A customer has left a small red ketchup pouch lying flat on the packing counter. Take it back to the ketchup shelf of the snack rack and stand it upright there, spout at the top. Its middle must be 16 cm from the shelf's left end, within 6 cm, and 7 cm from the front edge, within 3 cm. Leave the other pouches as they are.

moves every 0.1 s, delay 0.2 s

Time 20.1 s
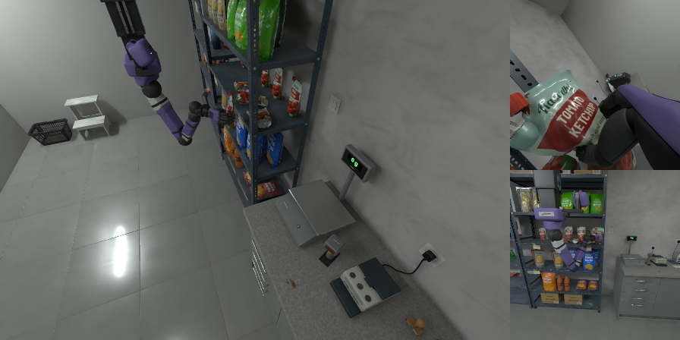C545 R464662526597517517519484403041t516511623i520568623m504565624r487568620l472561608e372734564

B417501501
B417501501
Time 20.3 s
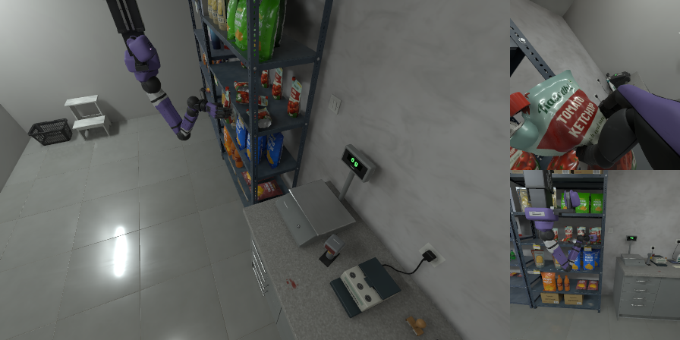C545 R458662542597517517520484403041t516511623i520568623m504565624r487568620l472561608e367734579

B417501501
B417502501
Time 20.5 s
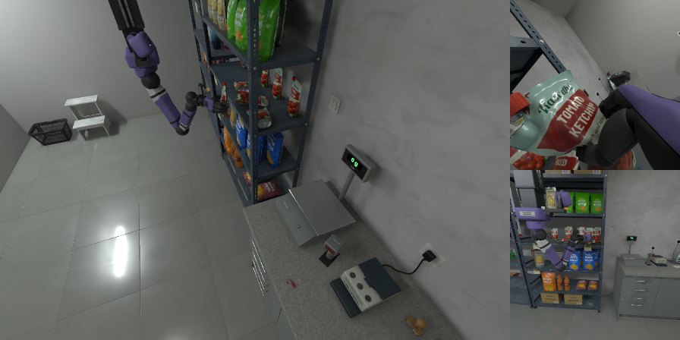C545 R452662558597517517520484403041t516511623i520568623m504565624r487568620l472561608e361734595

B417502500
B417501500
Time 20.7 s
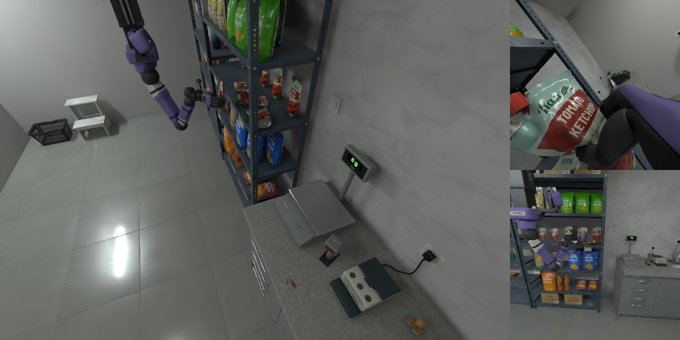C545 R446662574597517517520484403041t516511623i520568623m504565624r487568620l472561608e355734611

B418501501
B419502501
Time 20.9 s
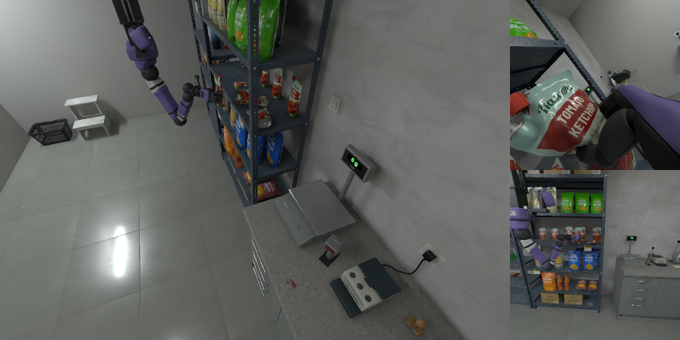C545 R441662590597517517520484403041t516511623i520568623m504565624r487568620l472561608e349734626

B420502501
B421501501
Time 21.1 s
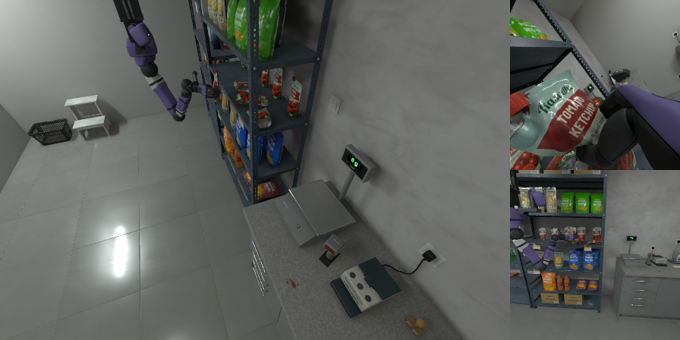C545 R435662605597517517520484403041t516511623i520568623m504565624r487569620l472561608e343734642

B423501501
B424501501
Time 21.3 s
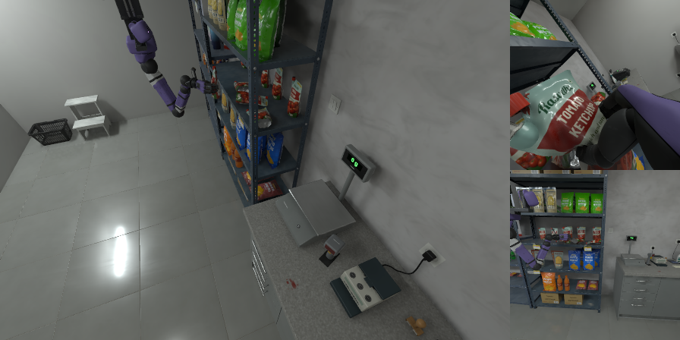C545 R430662620597517517520484403041t516511623i520568623m504565624r487569620l472561608e338734657

B426502501
B427502501
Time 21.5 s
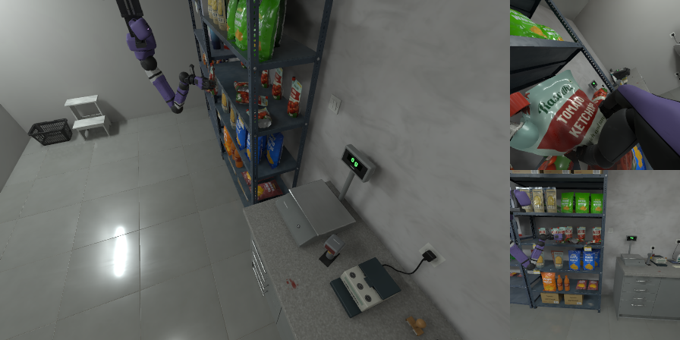C545 R424662635597517517520484403041t516511623i520568623m504565624r487569620l472561608e332734672

B429502500
B431501500
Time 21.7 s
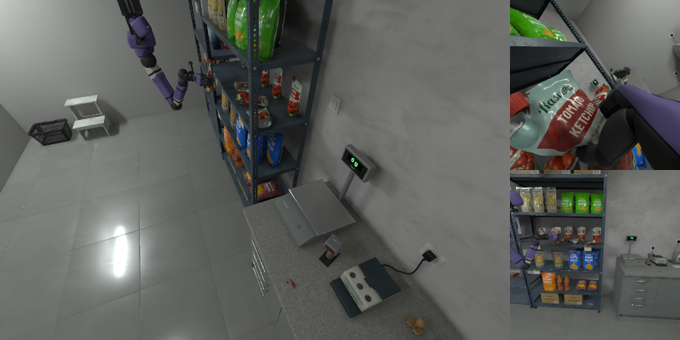C545 R419662650597517518520484403041t516511623i520568623m504565624r487569620l472561608e327734686

B433501501
B435501501
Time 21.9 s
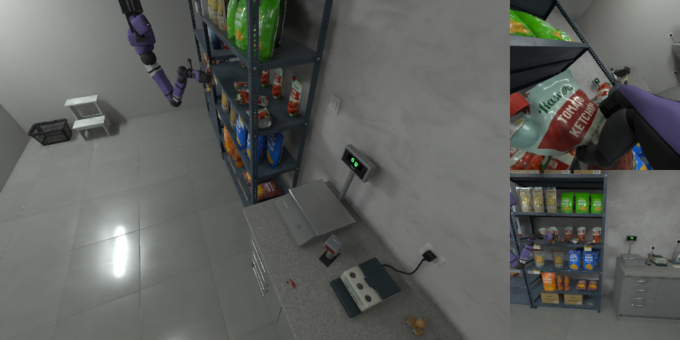C545 R414662663597517518520484403041t516511623i520568623m504565624r487569620l472561608e322734700

B438502501
B440502500
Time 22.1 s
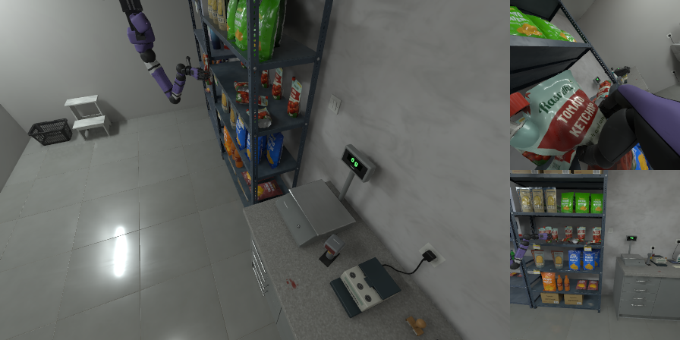C545 R409662676597517518520484403041t516511623i520568623m504565624r487569620l472561608e317734712

B443501500
B446501500
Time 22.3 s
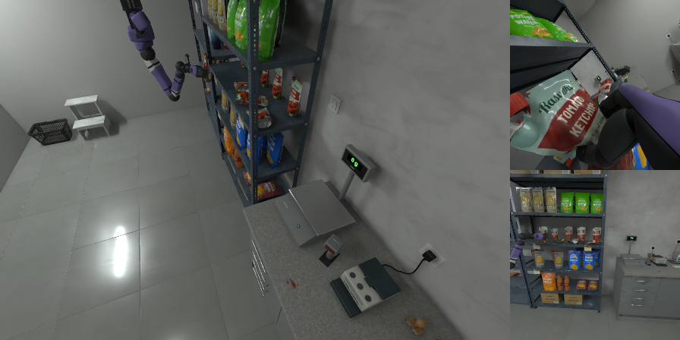C545 R405662688597517518521484403041t516511623i520568623m504565624r487569620l472561608e313734724

B449501501
B452501501
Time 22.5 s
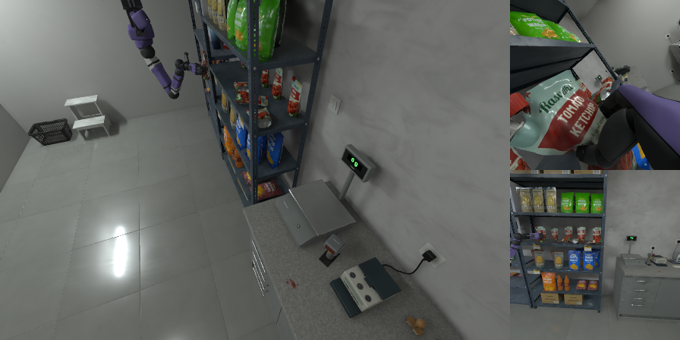C545 R400662699597517518521484403041t516511623i520568623m504565624r487569620l472561608e309734735

B455501501
B458502500
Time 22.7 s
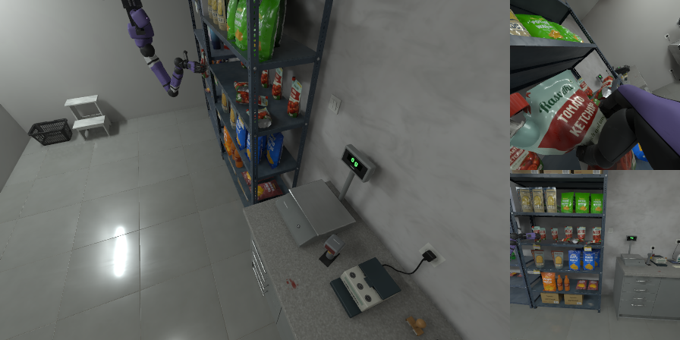C545 R397662709597517518521484403041t516511623i520568623m504565624r487569620l472561608e305734745

B462501500
B465501500
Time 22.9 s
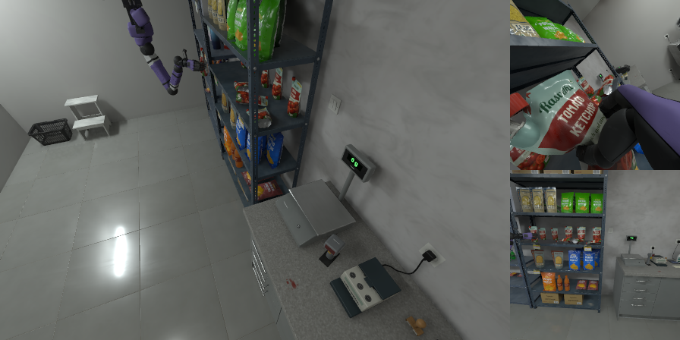C545 R394662718597517518521484403041t516511623i520568623m504565624r487569620l472561608e302734754

B469501501
B472501501
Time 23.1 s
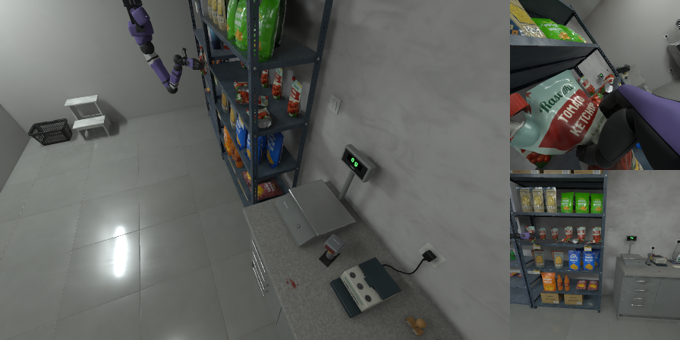C545 R391662725597517518521484403041t516511623i520568623m504565624r487569620l472561608e299734761

B475500500
B479500500
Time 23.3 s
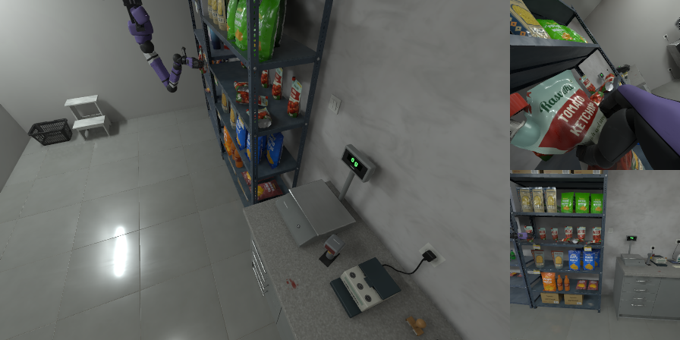C545 R389662731597517518521484403041t516511623i520568623m504565624r487569620l472561608e297734767

B483501500
B487501500
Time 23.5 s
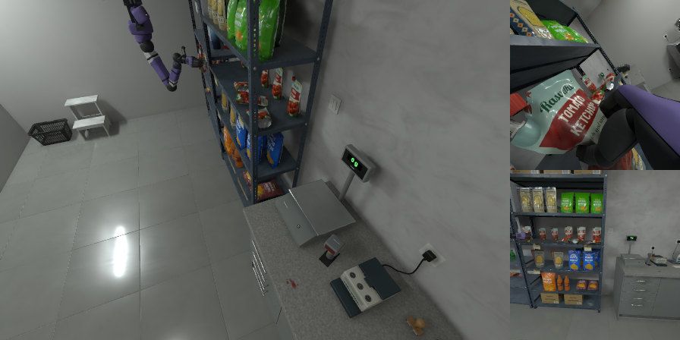C545 R387662736597517518521484403041t516511623i520568623m504565624r487569620l472561608e295734772

B490500500
B494500500
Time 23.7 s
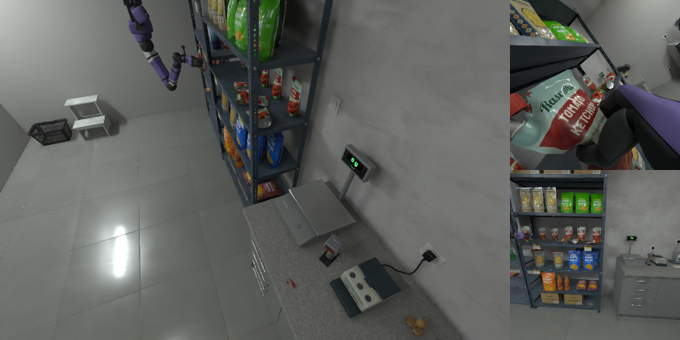C545 R386662740597517518521484403041t516511623i520568623m504565624r487569620l472561608e294734776

hold
hold
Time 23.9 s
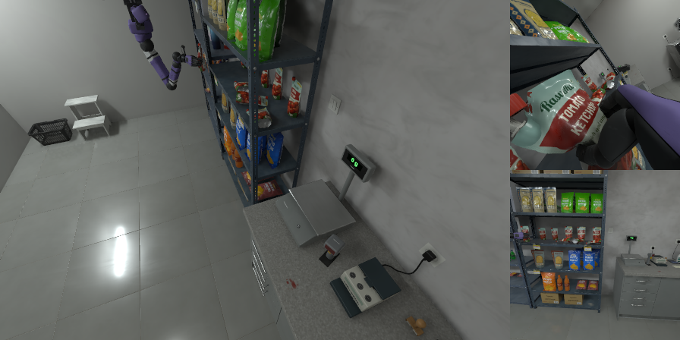C545 R385662742597517518521484403041t516511623i520568623m504565624r487569620l472561608e293734778

hold
hold
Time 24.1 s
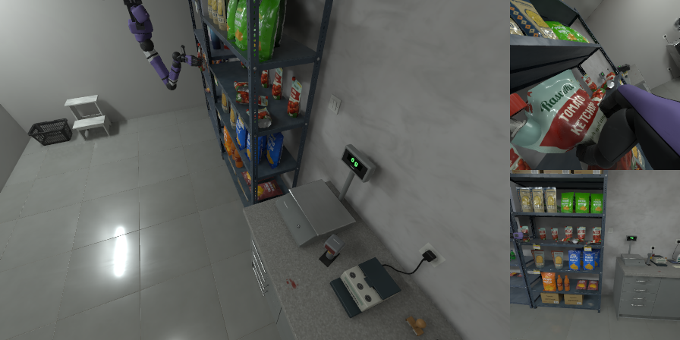C545 R385662742597517518521484403041t516511623i520568623m504565624r487569620l472561608e293734778

hold
hold
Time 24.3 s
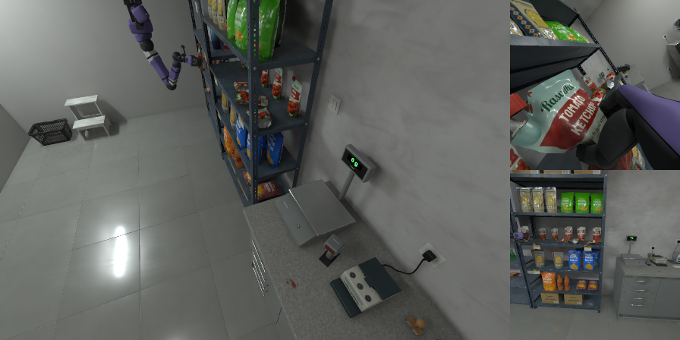C545 R385662742597517518521484403041t516511623i520568623m504565624r487569620l472561608e293734778

R503500502500499500500
R507500506500498500500
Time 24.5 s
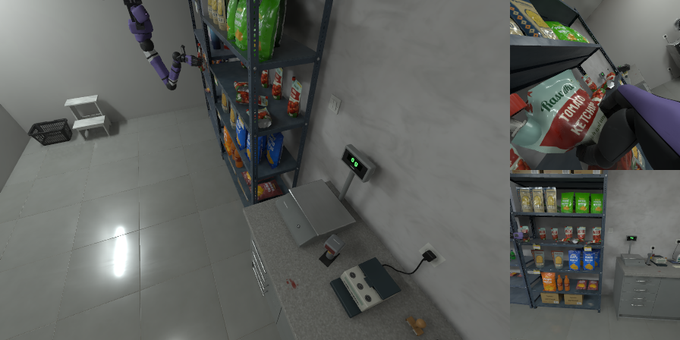C545 R385662742597517518521484403041t516511623i520568623m504565624r487569620l472561608e293734778

R515502512501497500500
R521503519501495500500
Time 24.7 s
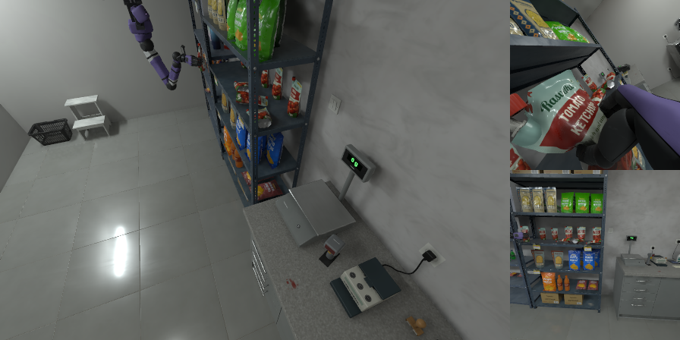C545 R385662743597517519521484404041t516511623i520568623m504565624r487569620l472561608e293734778

R526505525501493500500
R527506528501493499500
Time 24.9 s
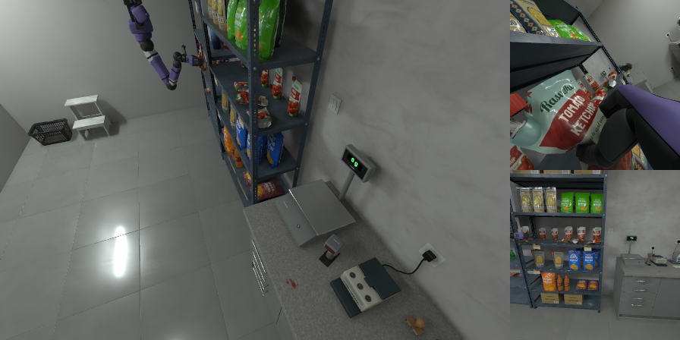C545 R387662745596517520523484404041t516511623i520568623m504565624r487569620l472561608e293733779

R529507531501493499500
R529507531501493500500
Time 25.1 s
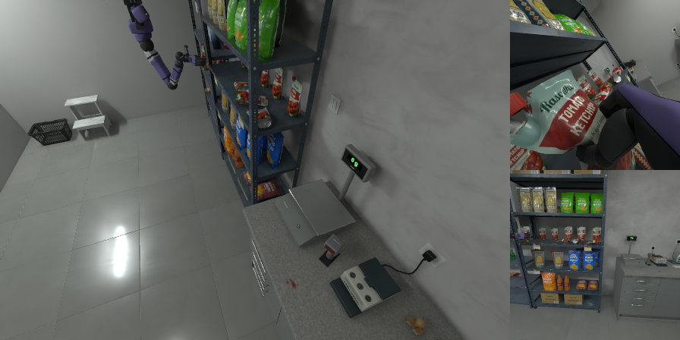C545 R393663749595517525527485405041t516511623i520568623m504565624r487569620l472561608e295733780

R528505526501495500500
R528504524501497500500
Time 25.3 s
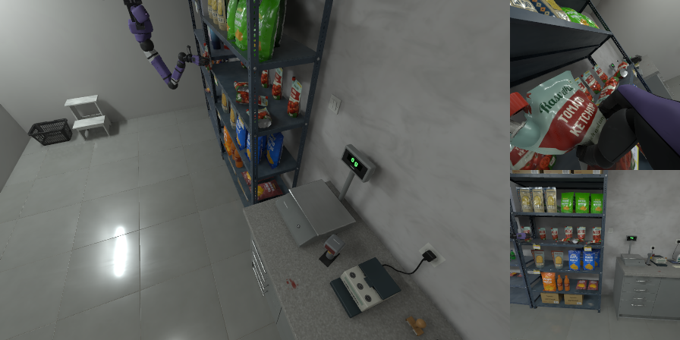C545 R398665756594516530532485406041t516511623i520568623m504565624r487569620l472561608e296733782

R529504523
R529504519
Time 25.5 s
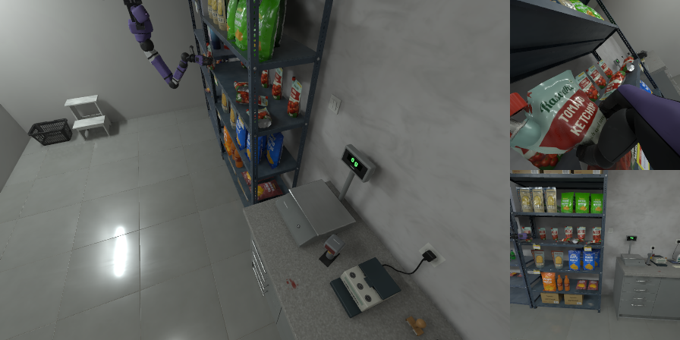C545 R404666761593516534536486408041t516511623i520568623m504565624r487569620l472561608e298732784

R525504516
R520505513
